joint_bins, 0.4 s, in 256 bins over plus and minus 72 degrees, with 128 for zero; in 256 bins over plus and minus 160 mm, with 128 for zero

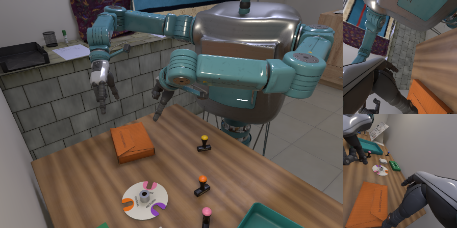R joints 128 71 -115 110 97 -43 19, 544 -276 967, 1 23 -97, 92 38 10, 72, tips 15 -12 123, 15 106 123, 6 43 74. L joints 101 3 -83 67 128 -67 -94, 488 -138 967, 17 -42 -89, 80 58 -12, 72, tips 15 13 123, 15 -105 123, 6 -44 74. Torso joints 214. Base. Camera 1013 247 1339, -72 -45 -53, -51 86 -3

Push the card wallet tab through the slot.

done
